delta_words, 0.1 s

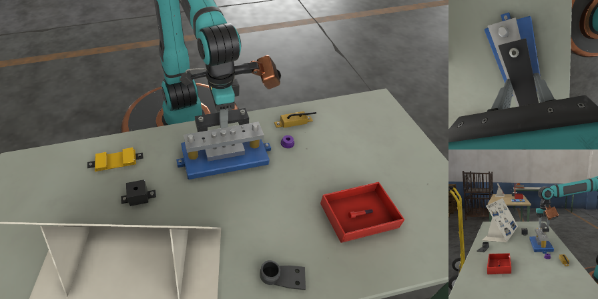R -23 668 730, 0 100 0, -22 0 98, 42. Base. Camera 810, -2 74 67, 100 3 0

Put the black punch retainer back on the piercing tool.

R right 4 down 7 near 17 tipaway 0 close 10 B500500500
